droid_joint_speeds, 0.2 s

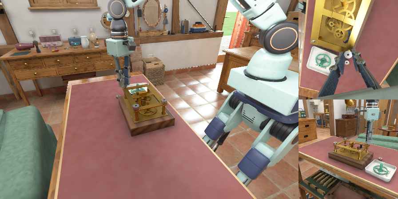R joints 41 44 28 80 -23 61 -133, 561 -235 142, 0 -1 -100, 83 56 0, 22. Torso joints 374. Base. Camera 673 398 428, -29 -81 -52, -94 35 -1

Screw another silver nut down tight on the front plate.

[0.02, -0.05, 0.01, 0.03, 0.02, 0.02, -0.01, 0.89, 0.000, 0.000, 0.000, 0.00]
